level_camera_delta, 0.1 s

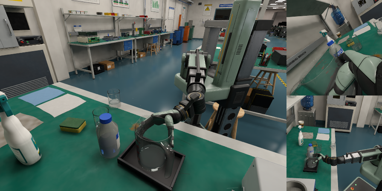R 37 348 344, -37 37 -85, -92 0 39, 96, tips 15 -14 122, 20 107 122, 3 103 126, -13 101 123. Camera 1242, 0 47 88, 100 -1 0

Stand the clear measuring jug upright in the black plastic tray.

R500502500500500500493t496532503i501486504m502468498r500491502
